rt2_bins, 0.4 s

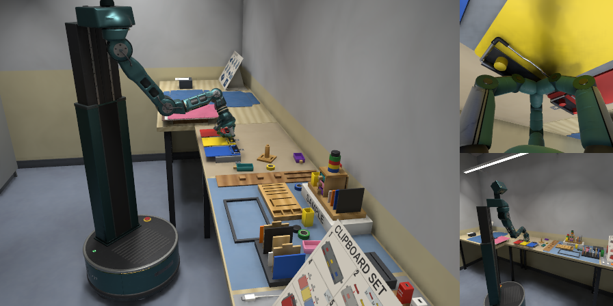R 385 421 841, 0 31 -95, -89 43 14, 0, tips 0 -7 134, 6 4 134, -7 4 134. Base. Camera 1489 -1100 1569, -54 74 -40, 81 59 1

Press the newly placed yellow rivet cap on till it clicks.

0 127 128 123 127 128 128 255 128 116 138 143 136 143 112 137 144 128 128 128
